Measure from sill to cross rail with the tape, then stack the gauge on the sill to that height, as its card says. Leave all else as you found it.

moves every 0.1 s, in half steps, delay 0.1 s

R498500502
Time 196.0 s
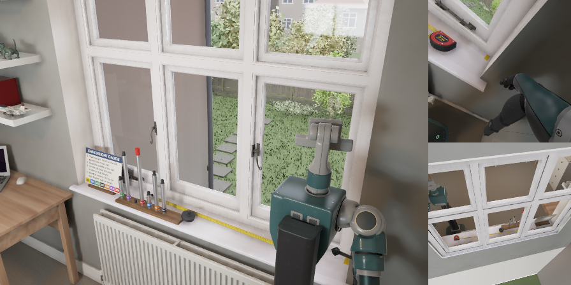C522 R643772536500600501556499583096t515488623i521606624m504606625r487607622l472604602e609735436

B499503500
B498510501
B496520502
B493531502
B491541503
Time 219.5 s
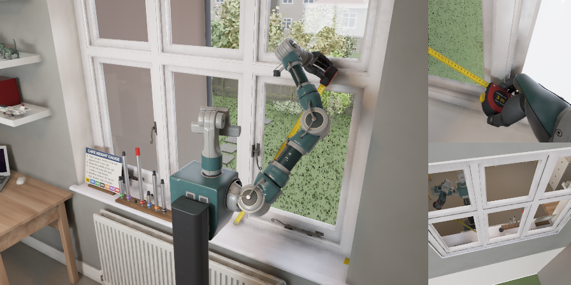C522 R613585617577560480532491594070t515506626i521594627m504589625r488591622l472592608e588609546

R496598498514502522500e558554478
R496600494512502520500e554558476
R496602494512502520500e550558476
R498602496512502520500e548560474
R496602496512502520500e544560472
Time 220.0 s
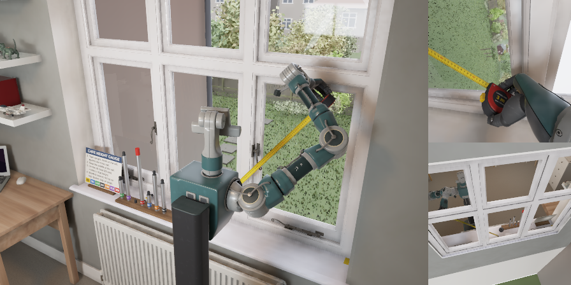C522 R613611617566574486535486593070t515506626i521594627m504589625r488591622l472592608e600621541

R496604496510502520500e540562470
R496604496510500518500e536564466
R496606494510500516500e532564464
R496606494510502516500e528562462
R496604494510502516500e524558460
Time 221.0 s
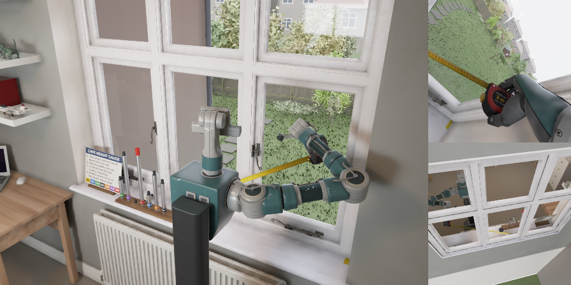C522 R612671615540592502542480589070t515506626i521594627m504589625r488591622l472592608e615653521

R494606490508500514500
R494606490510500514500
R494606488510502514500
R492608486510502514500e496532458
R492608486510502514500e494524460
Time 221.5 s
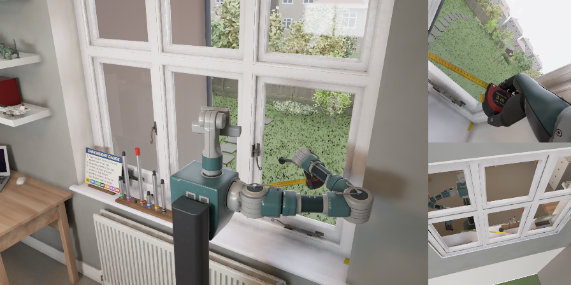C522 R610705612526596510546478586070t514506626i521594627m504589625r488591622l472592608e615667508

R492606486510502514500t503529497i499493500r500499500
R490606486510502512500
R490608484510502512500
R490606484510502512500
R490606482510502512500
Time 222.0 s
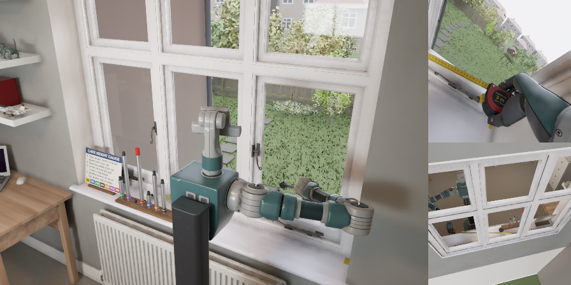C522 R609732609516597518550477584070t514506626i521594627m504589625r488591622l472592608e614673503

R490606482510502514500
R490606480508502514500
R488598482508502512500e496528502
R488576484508502508500e498520504
R492548490506502506500e496520502
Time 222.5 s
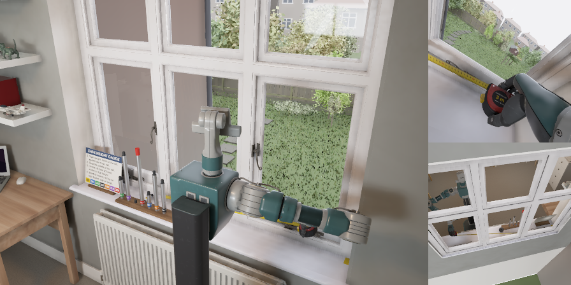C522 R606760605505597525553476581070t514506626i521594627m504589625r488591622l472592608e612682502

R496522494e496514498
Re498504500
hold
hold
hold
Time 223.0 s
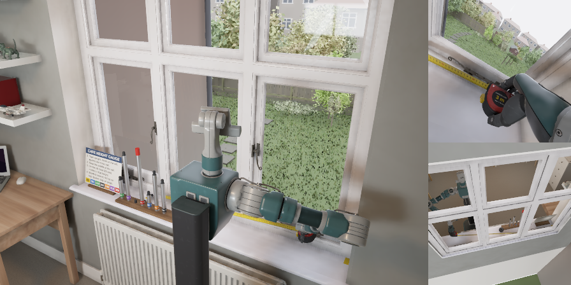C522 R606765604503596527554476580070t514506626i521594627m504589625r488590622l472592608e612685502

hold
R498496500
hold
Rt504530497i499493500m501489498
R498498500
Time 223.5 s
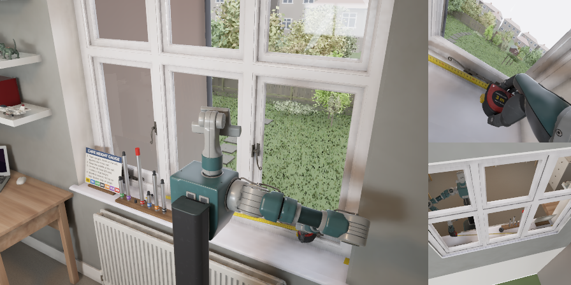C522 R606765604503596527554476580070t514506626i521594627m504589625r488590622l472592608e612685502

hold
hold
R496502500
R496514500e500516500
R498532500e500532498
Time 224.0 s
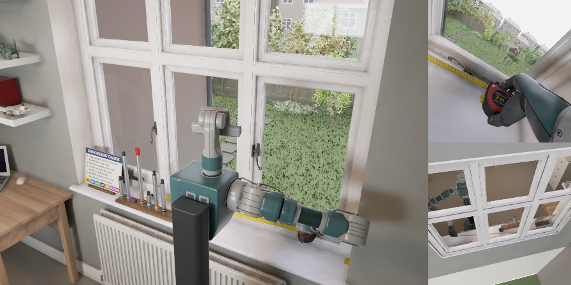C522 R606766605503596527554476580070t515506626i521594627m504589625r488590622l472592608e612685502

R498544498e500542500
R498548498e500544500
R496544500e500544500
R496534500e500540496
R496518500e500528494
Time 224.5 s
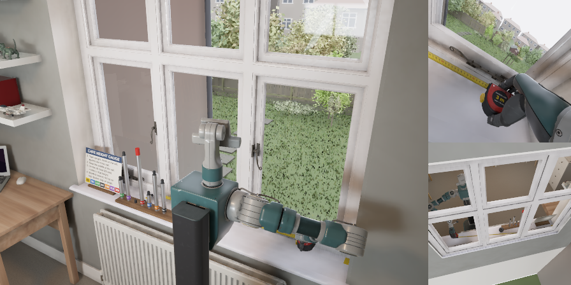C522 R606778605503596527554476580070t515506626i520594627m504589625r488590622l472592608e612696503

hold
hold
hold
R498500498500502500500
hold
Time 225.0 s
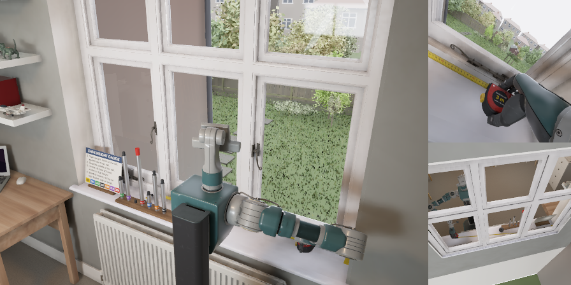C522 R606780605503596527554476580070t515506626i520594627m504589625r488590622l472592608e612699502

R498504500
R498512500
R498528498
R498548496498502502500
R498558496498502504500
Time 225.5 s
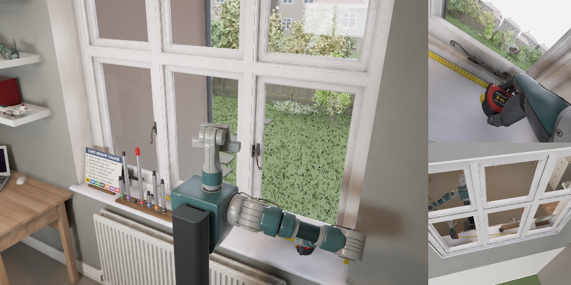C522 R606785604503596526555476580070t515506626i520594627m504589625r488590622l472592608e612701503

R498556496498502502500
R498544496
R496530498
R496520500500500500500
R498512500
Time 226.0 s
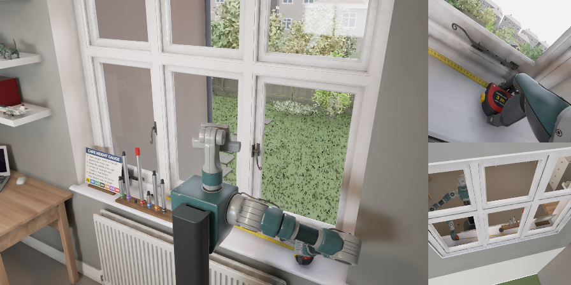C522 R606797604501597525556479580070t516506626i520594627m504589625r488590622l472592608e611708507

hold
R498502498
Rt501530497i500493500m500489499
hold
hold
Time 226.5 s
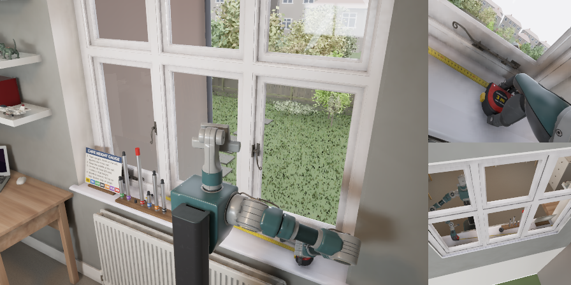C522 R606798604501597525556479580070t516506626i520594627m504590625r488590622l472592608e611709508

R498498500r500495500
hold
hold
Rt501530497r500498500
hold
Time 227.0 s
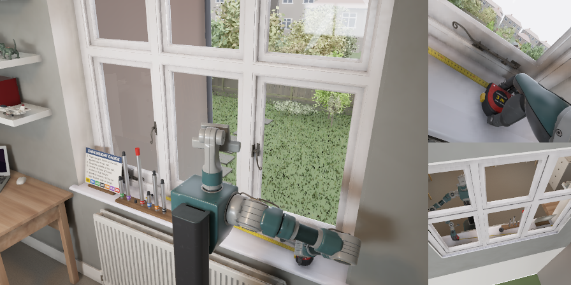C522 R606798604501597525556479580070t516506626i520594627m504589625r488589622l472592608e611709508

R498498500
hold
hold
R498500500500500500500t500521499i500497500m500492499
R498500498t500506500i500499500m500498500r500499500
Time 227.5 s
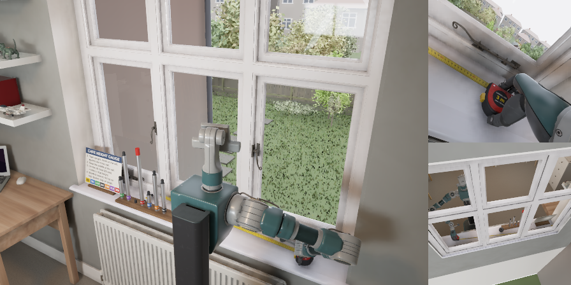C522 R606798604501597525556479580070t516506626i520594627m504589625r488590622l472592608e611709508

R498502498t500499500i500501500m500501500r500501500l500501500
Rt500499500i500502500m500502500r500502500
Rt500499501m500502500r500503500l500502499
Rm500502500l500502499
hold
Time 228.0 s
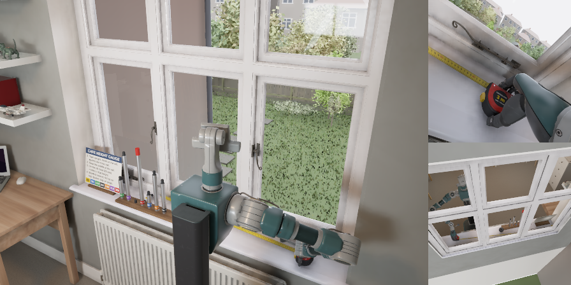C522 R606799604501597525556479580076t516503626i520595627m504592625r487592622l472594607e611709508

hold
hold
hold
R498490498t500495499i500503499m500505500r500505500l500504499
R498462498t500491498i500508498m500511500r500512500l500507497
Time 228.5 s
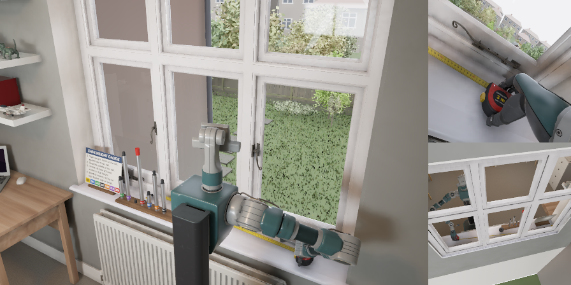C522 R606799604501597525556479580076t515503626i520595627m504593625r487593622l472595607e611709508

R494438498t500491498i501509497m500509500r500510500l500507496
R480436492t500490498m500509500r500509500l500507496
R462446480i500505499
R442456468t500495499m500503500l500504498
R428464460i500504499
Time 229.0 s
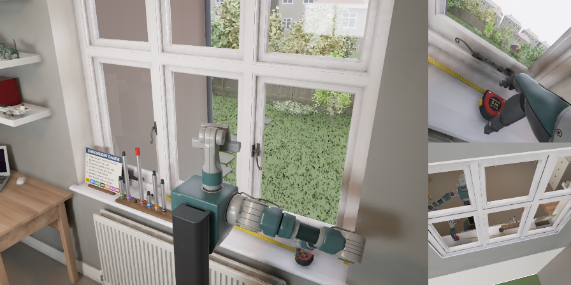C522 R601784601501597525556479580096t515490624i521603625m504606626r487607622l472603603e611703502

R426470458
R434474462i500501500
R452482474
R470490484e500494498
R486496494
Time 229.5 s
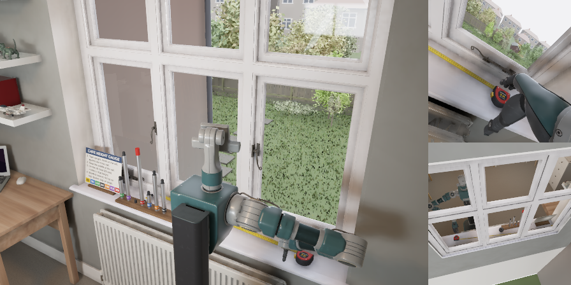C522 R585778591501597525556479580096t515488623i521605624m504606626r487607622l472605602e610701496

hold
Ri500501500
hold
hold
hold
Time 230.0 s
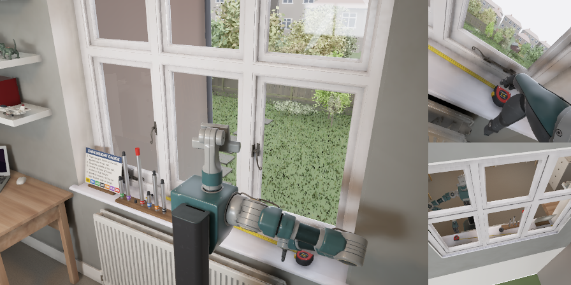C522 R584778591501597525556479580096t515488623i521606624m504606626r487607622l472605602e610700497

R496500498
hold
hold
hold
hold
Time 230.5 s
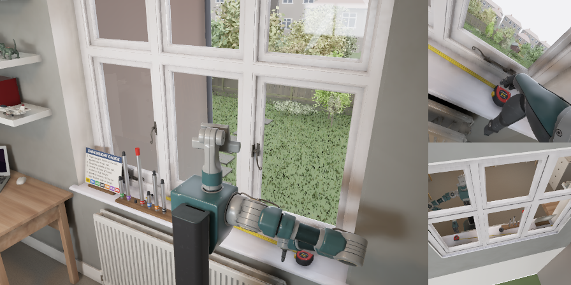C522 R584778591501597525556479580096t515488623i521606624m504606626r487607622l472605602e610700497

Ri501500500r500489501l500497502
Ri502500500m501500500r500464496l502475507
Ri503500500m502500500r502440471l506446497
Rr503447447l507439469
Rr503472451l504462452
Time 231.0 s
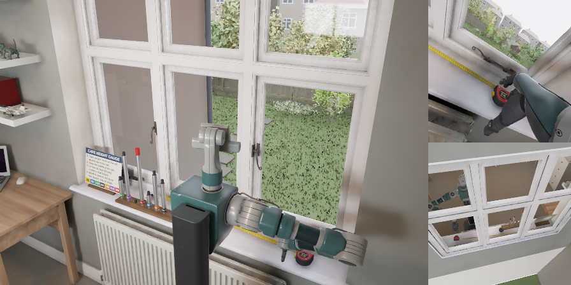C522 R584778591501597525556479580096t515488623i523606624m505606626r487555606l475563606e610700497

Rr501494473
hold
Rr500500498
Rl501500498 B502504505
B508514518
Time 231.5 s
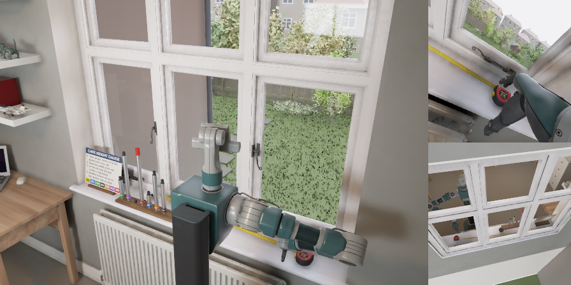C522 R584778591501597525556479580096t515488623i524606624m506606626r490540567l478539561e610700497

B515527534
B521539549
B525547560
B527551565
B527551565
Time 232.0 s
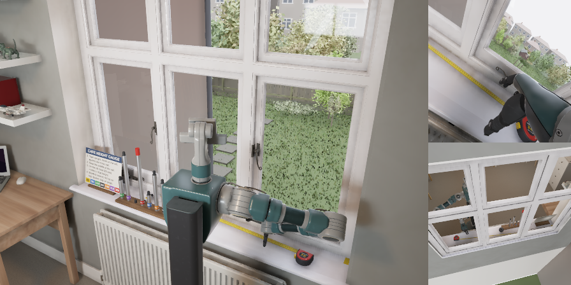C522 R561778624497597524542479588096t515488623i524606624m506606626r490540567l479539560e605701530

B524547559
B520538549
B514527534
R502500494 B507513518
B503506509
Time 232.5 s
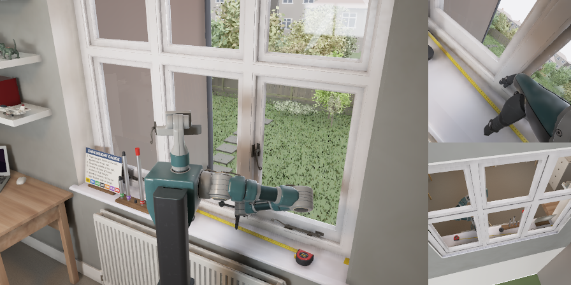C522 R529778656493597523525479595096t515488623i524606624m506606626r490540567l479539560e588700574

B506512516
B513526533
B520539550
B525548561
B527553566
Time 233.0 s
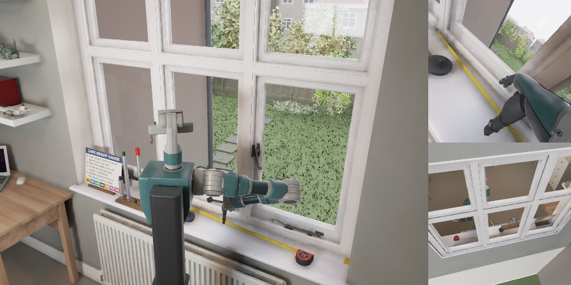C522 R508778671490597523514479597096t515488623i524606624m506606626r490540567l479539560e577701595

B526553565
B523548560
B519540551
B514529538
B508516521
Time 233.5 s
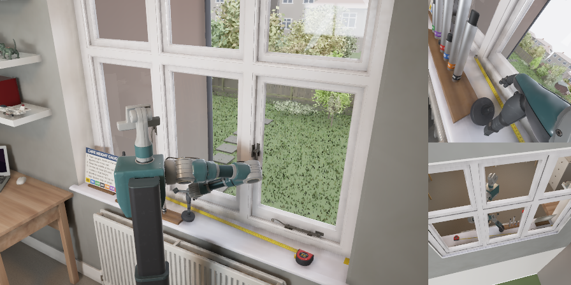C522 R459778695485597519492479597096t515488623i524606624m506606626r490540567l479539560e543700637

hold
hold
hold
hold
hold
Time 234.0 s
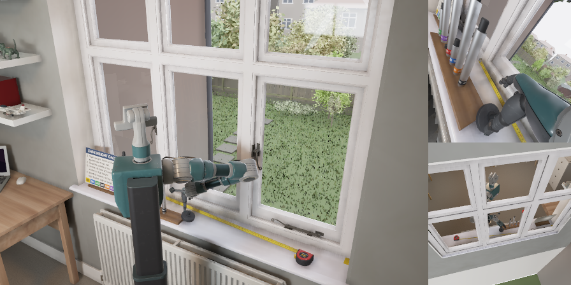C522 R456778696484597519490479597096t515488623i524606624m506606626r490540567l479539560e537700642

hold
hold
hold
hold
hold
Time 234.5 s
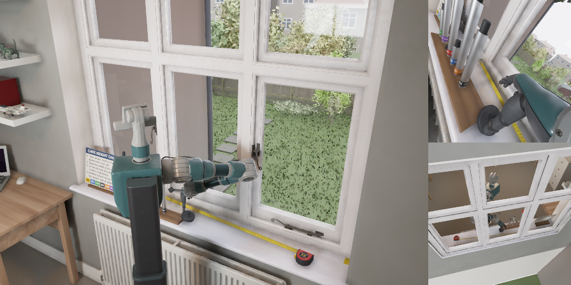C522 R455778697485597519490479597096t515488623i524606624m506606626r490540567l479539560e536701643

R500500498500504500500
R502502498498510502500
R506506496494516504500
R512508494492524506500i500499500m500499500
R514510492492528506500
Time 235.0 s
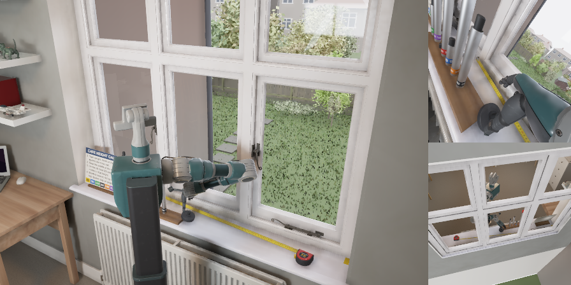C522 R456779697484597518500482598096t515488623i524606624m506606626r490540567l479539560e536701644

R514510492492530506500t500501500
R514510494492532508500
R514512494492532508500i500500501m500499500
R516512494490532506500
R516510494490530506500
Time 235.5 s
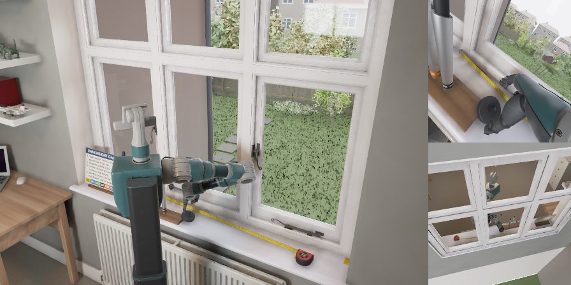C522 R460782695482597515529491595096t515489623i524605624m506605625r490540567l479539560e535704644

R514510494492528506500
R512510494492526506500
R508506494494520504500
R504502496498512502500
hold
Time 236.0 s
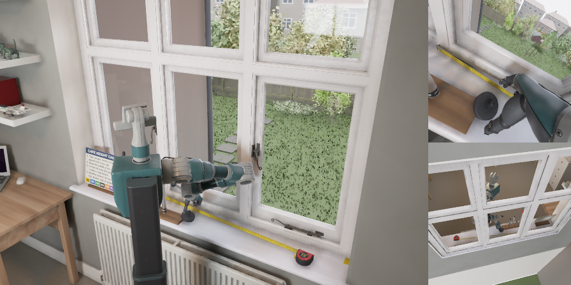C522 R464785694479597513551500586096t515489623i524605625m506605625r490540567l479539560e534706645

R500500498500502500500
hold
hold
hold
hold
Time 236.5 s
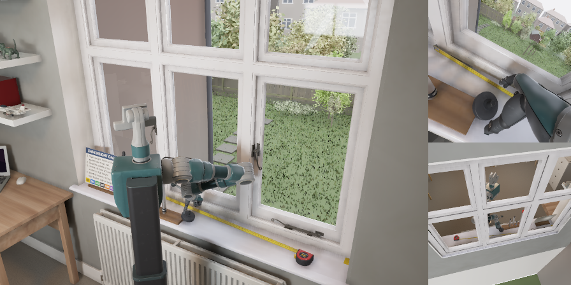C522 R464785694479597513552500585096t515489623i524605625m506605625r490540567l479539560e534706645

hold
R496506498t500501501i500499501m500499500
R494516500t500502501i500498501m500498500
R490530504e490512514
R486542506t500503501i500498500m500498500
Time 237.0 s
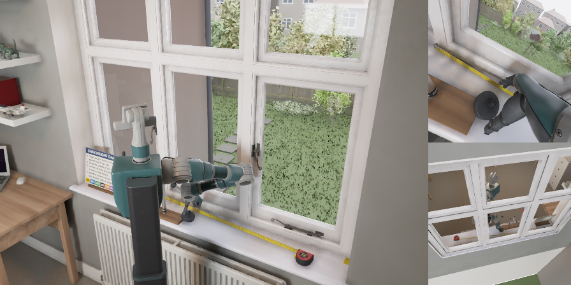C522 R463789695479597513552500585096t515491624i524603625m506603625r490540567l479539560e532708647

R484546508t500504501i500499500r500500499
R484544504t500511502i500496501m500495500r500500498l500501498
R488532502t500501500i500499500m500499500r500501500l500501500
R492520500t500506501i500495501m500496500r500501499l500500499
R496510500t500495499i500501499m500501500r500500501l500500501
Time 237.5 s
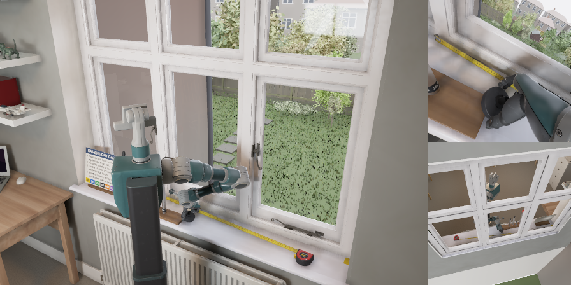C522 R460798696479597513552500585087t515497625i524599626m506600625r490540566l479539559e528714650

hold
hold
Rt500500499i500498500m500497500
Rt500507500i500491500m500491500
Rt500511500i500488500m500488500
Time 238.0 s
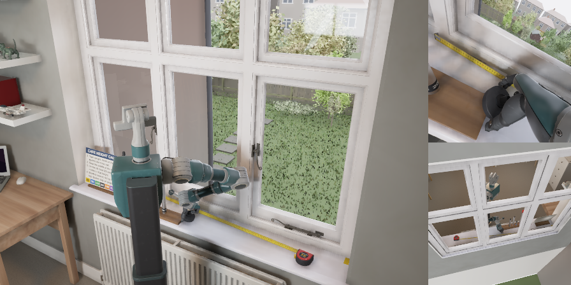C522 R460799697479597513552500585088t515495625i524598625m506599625r490540566l478539560e528715650

Rt500502500i500499500m500499500
Rt500512501i500496501m500496500r500500498l501500498
Rt501524500i499489501m500490499r500500497
Rt501535497i499482500m500483498l501500497
Rm500483498r500500497
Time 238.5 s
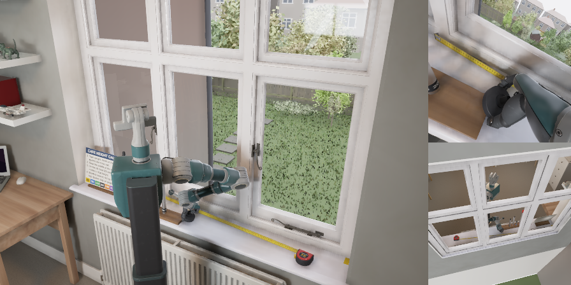C522 R460799697479597513552500585073t515504625i524591626m506592625r490540564l479539558e528715650

Rt502533496r500500497l501500498
Rr500500497l500500498
Rr500500497l500500498
R498496498l500500498
R498488498r500501497l500501498
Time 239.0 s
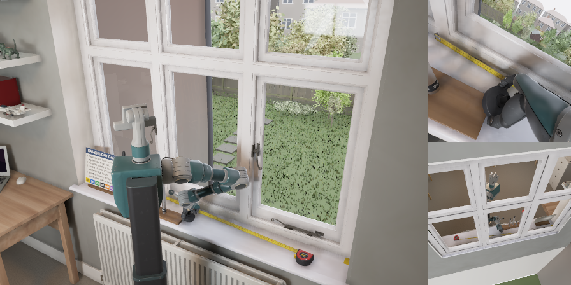C522 R460799697479597513552500585072t515504625i524591626m506592625r490540560l479539555e528715650

R500480498500498498500
R500476490498492494500
R502478480496486490500i498483500r500501499l500501498
R504482474494480486500
R504488470492474482500
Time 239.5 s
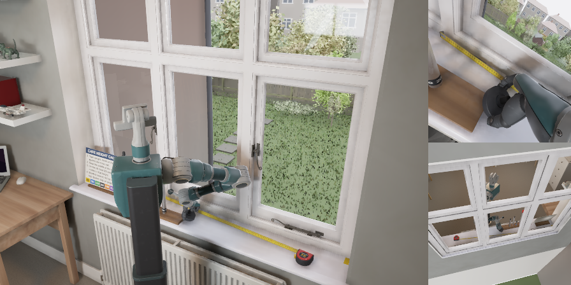C522 R461796694484598509545499589072t515504625i524591626m505592625r490541557l478541552e529713650

R504494468492472482500r499501499l500501499
R506496468492474482500e504484500
R506498468492474482500
R504500470494476482500
R502506476496482486500
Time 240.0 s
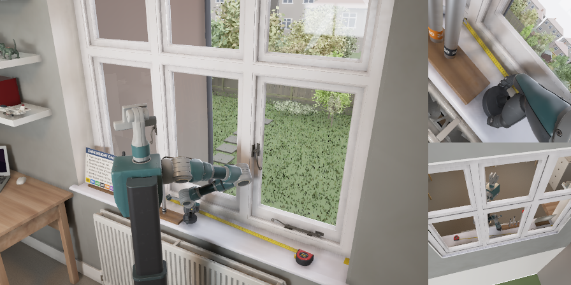C522 R463796685500600499522501598072t516504625i524591626m505592625r490542556l478542551e531710649

R500512484496490492500
R498518492498496496500
R498518496
R498512498
R498506498
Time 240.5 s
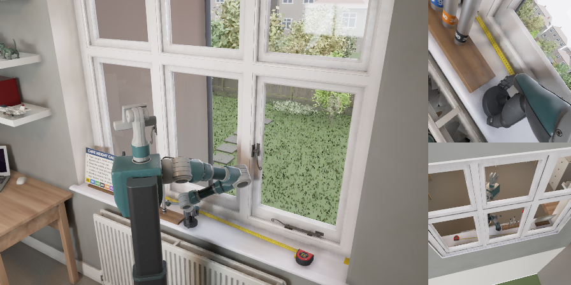C522 R464802683506600497515502599072t516505625i524591626m505592625r490542556l478542551e529713650

hold
hold
R500498498
R500500498
Rt500532496m501483498r500501499
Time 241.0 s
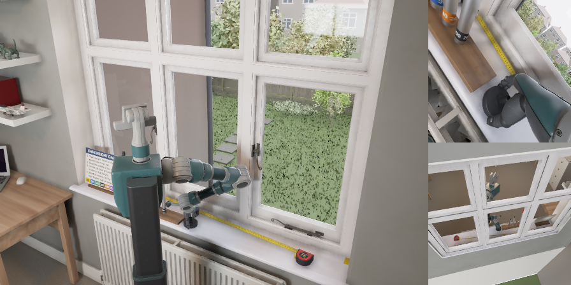C522 R464802683505600498515502599072t516505625i524591626m505592625r490542556l478542551e529713650

hold
hold
R498494498500500500500
hold
hold
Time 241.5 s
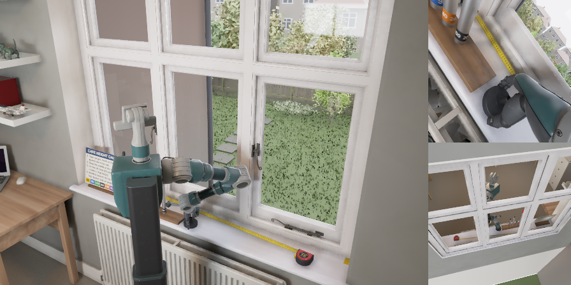C522 R464802683505600498515501599072t515504625i524591626m506592625r490543556l478542550e529713649

hold
R498500498t500520499i499490500m500490499
R498502498t500503500i500498500m500498500
R498504498498500500500t500499500i500501500m500501500
Rt500499500i500502500m500502500
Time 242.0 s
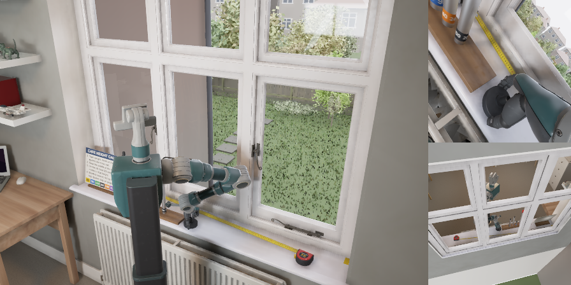C522 R464802683505600498515501599074t515502625i524591626m506592626r490543556l478542550e529713649

Rt500499500i500503500m500502500
Rt501499500i500504500m500503500
Rt501493500i500509500m500507500r500499502l500499502
Rt500492500i500511500r500499503l500499503
Ri500509499r500498507l501498506
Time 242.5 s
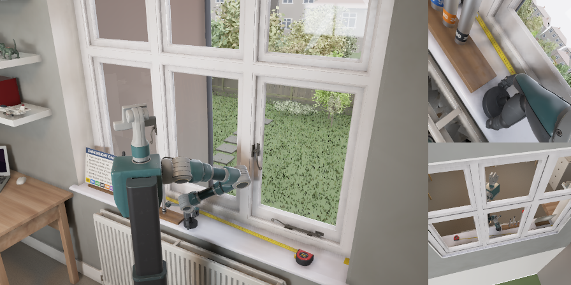C522 R464802683505600498515501599086t516497625i524598626m506597625r490542557l478542551e529713650

Ri500502500m501504500r500500505l501499503
R500500498i500498500m501505500r500499503l501498504
R500492498r500500502l501499503
R500474498i500499500m500501500r500499504l500499504
R500444498t500504501i500499501m500496500r500500503l500500502
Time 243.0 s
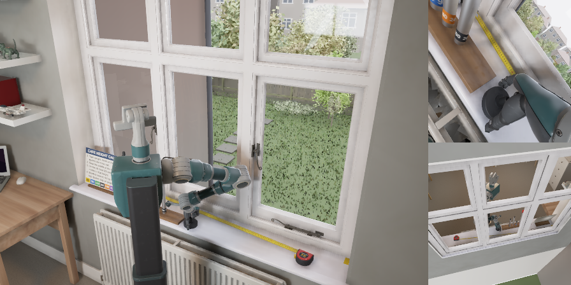C522 R464801683505600497515502599094t515493625i524601625m507602625r490541563l479539558e529713649

R496430504498494502500t500500499m500499500
R490444520496484504500t500505500i500495500m500495500r500500501
R484464538496476508500t500509499i500490499m500491500
R480478546496470510500t500511500i500491499m500488500
R478482550496468512500t500511500i500491499m500488500
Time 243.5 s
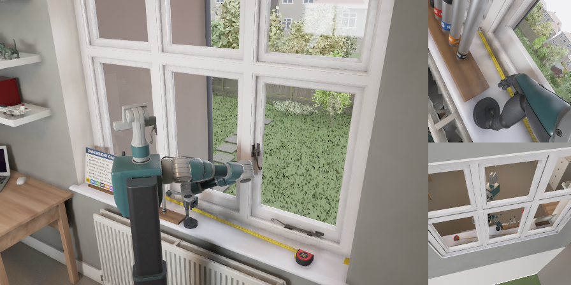C522 R462788689501600495502505600077t515501625i524593626m507594625r490540566l478539559e533704647

R478480554496466512500t500512500i500489500m500488500
R476472558496466510500t500512500i500487500m500488500e498474514
R470462564498466508500t500510500i500488500m500488500e492476524
R462456568498464504500t500508500i500495500m500495500e484478536
R452456568498464502500t500502500i500495500m500496500
